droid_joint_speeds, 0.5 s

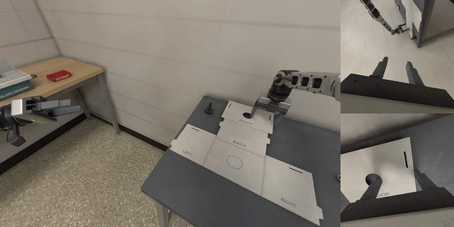R joints 91 62 -120 47 -70 67 -151, 462 -589 25, 3 -3 -100, -74 -67 0, 87. L joints 64 42 -67 54 163 -81 137, 547 170 202, 0 -100 0, 59 0 -81, 50. Torso joints 403. Base. Head -17 40. Camera 121 -25 466, 73 -22 -64, -29 -96 0

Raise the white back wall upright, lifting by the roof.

[0.36, 0.16, -0.06, 0.65, -0.43, -0.05, 0.46, 0.30, 0.00, 0.01, 0.00, 0.01, 0.00, 0.00, 0.00, 0.55, 0.000, 0.000, 0.000, 0.000, 0.00, 0.00]
